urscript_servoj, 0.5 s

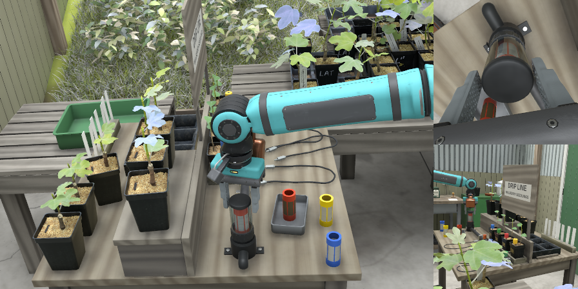R joints -1 7 93 0 80 98, 733 6 146, 0 0 -100, 99 -14 0, 58. Camera 513 933 893, 23 -82 -52, -97 -22 -9
servoj([-0.0093, 0.1286, 1.6177, 0.0005, 1.3929, 1.7175])
rq_move(120)

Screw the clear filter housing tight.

servoj([-0.0098, 0.1294, 1.6174, -0.0021, 1.3937, 0.4758])
